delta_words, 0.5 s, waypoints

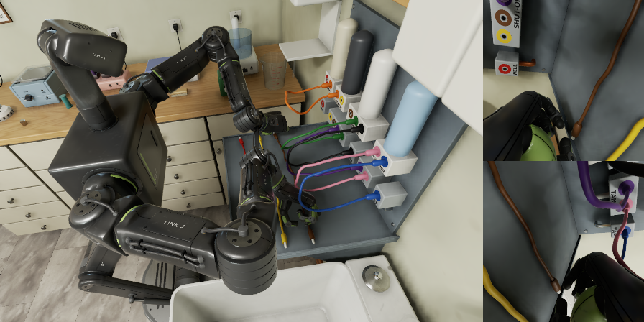R 103 643 358, 5 79 -62, 100 1 10, 7, tips 18 32 106, 18 63 108, 6 44 74, -10 40 66, -21 39 60. L 62 642 761, -7 78 62, -99 1 -12, 6, tips 18 -32 106, 18 -62 108, 6 -44 75, -10 -40 66, -22 -39 60. Base. Camera 676, -7 72 69, 100 9 0

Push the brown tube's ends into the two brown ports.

R right 25 down 22 away 3 ccw 1 tipright 1 open 1t500500500i500500499m500500500r500500500l500500500 L right 11 down 22 near 6 ccw 4t500500500i500500500m500500500r500500500l501500499 B500500500
